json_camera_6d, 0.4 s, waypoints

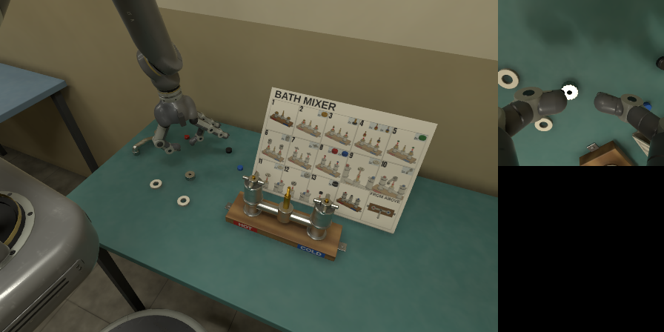R -194 -60 865, 5 69 72, 87 -38 30, 27, tips 0 -27 157, 30 122 159, 0 24 160, -30 123 159. Camera 661, 1 -71 -70
{"arm": {"position": [-0.194, -0.060, 0.865], "rotation": [-0.483, -0.615, 0.623, 0.874, -0.380, 0.303], "gripper": 0.027, "thumb": [0.000, -0.027, 0.157], "index": [0.030, 0.122, 0.159], "middle": [0.000, 0.024, 0.160], "ring": [-0.030, 0.123, 0.159]}}

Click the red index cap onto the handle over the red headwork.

{"arm": {"position": [-0.227, -0.129, 1.003], "rotation": [-0.496, -0.614, 0.614, 0.867, -0.392, 0.309], "gripper": 0.027, "thumb": [0.000, -0.027, 0.157], "index": [0.030, 0.126, 0.156], "middle": [0.000, 0.024, 0.160], "ring": [-0.030, 0.125, 0.157]}}
